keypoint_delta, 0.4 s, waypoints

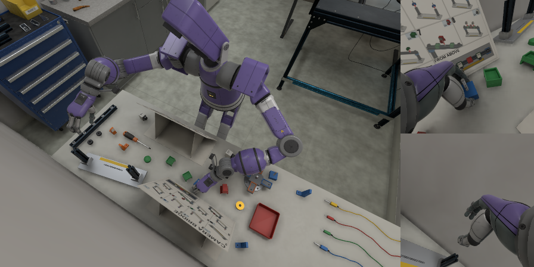R -458 664 437, -29 93 -21, -37 -31 -88, 53, tips 15 13 124, 24 81 125, 6 81 125, -10 40 66. L 1 1046 319, -23 95 21, 68 0 73, 35, tips 15 -23 124, 24 -73 125, 6 -73 124, -10 -40 62. Base. Camera 1063, 1 85 52, 100 -1 0

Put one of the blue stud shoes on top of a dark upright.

R500500500502502504498499496t500500500i500500500m500500500r500500500 L500483500490500490510500511t502482496i499511498m499509498r500499496 B500500500
